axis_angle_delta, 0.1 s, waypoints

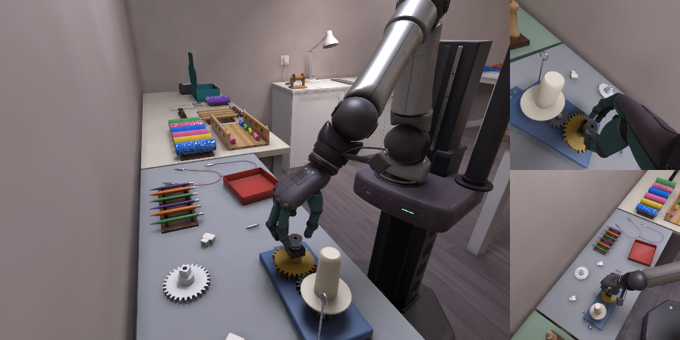R 543 57 89, -1 1 -100, 96 -26 -1, 33, tips 15 23 124, 24 71 126, 6 71 125, -10 40 66, -22 40 59. Camera 858 360 435, -53 -73 -43, -81 59 -1

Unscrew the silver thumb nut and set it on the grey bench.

position: 0.2 -0.1 0.0; rotation: -0.02 -0.01 -1.00 40.5; gripper: 3.4; thumb: 0.0 0.0 0.0; middle: 0.0 0.0 0.0; ring: 0.0 0.0 0.0; little: 0.0 0.0 -0.1
